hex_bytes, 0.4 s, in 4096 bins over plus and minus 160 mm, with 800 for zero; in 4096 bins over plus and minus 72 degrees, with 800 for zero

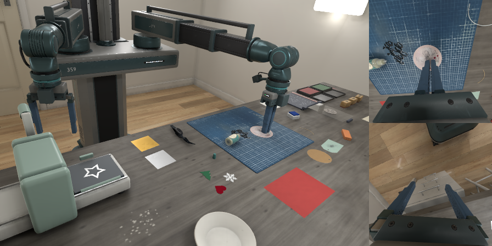R -334 378 592, 0 100 0, 98 0 19, 80. L 310 378 692, 2 100 -3, 80 0 60, 3. Camera 1154, 4 48 88, 100 -9 0

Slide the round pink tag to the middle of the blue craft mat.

8008008008008008000007346F580A800800800EA1
